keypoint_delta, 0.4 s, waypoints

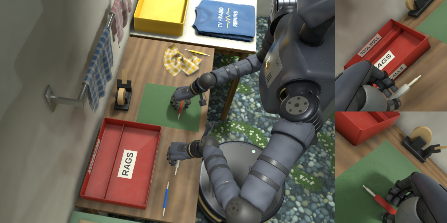R 106 1304 871, 0 100 -1, -100 0 5, 21, tips 16 29 125, 21 65 126, 4 65 126, -12 65 121, -28 67 109. L 83 1210 564, 0 100 0, 95 0 -32, 9, tips 15 -33 125, 21 -58 125, 3 -56 125, -12 -53 122, -28 -53 109. Base. Camera 2099, 3 84 54, 100 -3 0

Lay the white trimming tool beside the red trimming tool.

R500498500504499500495499500t500500500i500499500m500500500r500500500l500499500 L500500500492500504508500498t499489497i500506498m500503498r500501500l500499500
